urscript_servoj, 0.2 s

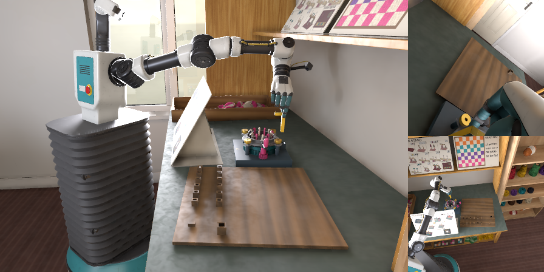R joints -30 115 32 -85 94 -86, 281 -768 173, -7 2 -100, -83 -56 4, 1, tips 16 36 124, 16 58 126, 7 45 63, -10 43 56, -22 42 51. Torso joints 237. Base. Camera -725 -1229 477, 72 61 -34, 64 -77 -2
servoj([-0.5230, 2.0153, 0.5598, -1.4827, 1.6463, -1.4948])
rq_move(253)
set_thumb([0.016, 0.036, 0.124])
set_index([0.016, 0.058, 0.126])
set_middle([0.007, 0.045, 0.063])
set_ring([-0.010, 0.043, 0.056])
set_little([-0.022, 0.042, 0.051])
set_torso([0.237])
set_base([0.000, 0.000, 0.0000])

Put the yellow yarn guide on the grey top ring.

servoj([-0.6228, 1.9954, 0.5499, -1.4187, 1.5754, -1.4571])
rq_move(254)
set_thumb([0.017, 0.049, 0.120])
set_index([0.018, 0.044, 0.121])
set_little([-0.021, 0.041, 0.052])
set_base([0.000, 0.000, 0.0005])
